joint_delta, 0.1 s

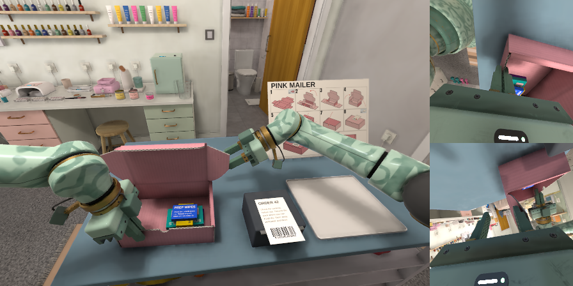R joints 87 27 -77 68 -70 74 96, 573 -21 971, -9 85 -51, -99 -5 9, 50. L joints 125 51 -125 126 -98 63 143, 395 172 907, 2 -27 -96, 100 6 0, 2. Torso joints 253. Base. Head 0 35. Camera 163 0 1312, 83 0 -56, 0 -100 0

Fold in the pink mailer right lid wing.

R491516500583492445571501 L500500501500500499500498 B500500500
